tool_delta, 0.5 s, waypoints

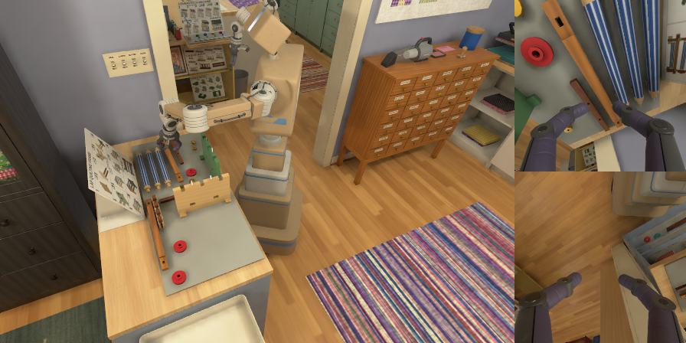R -128 817 1797, -16 99 3, -18 0 -98, 50, tips 0 -34 146, 0 33 147. L -410 977 1188, -21 94 28, -98 -19 -9, 32, tips 0 25 146, 0 -24 146. Base. Camera 1116, 2 69 73, 100 -3 0

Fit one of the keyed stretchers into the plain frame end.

R500500500500500500501t500499500i500500500 L487500585504489452503t500502501i500498500 B500500500
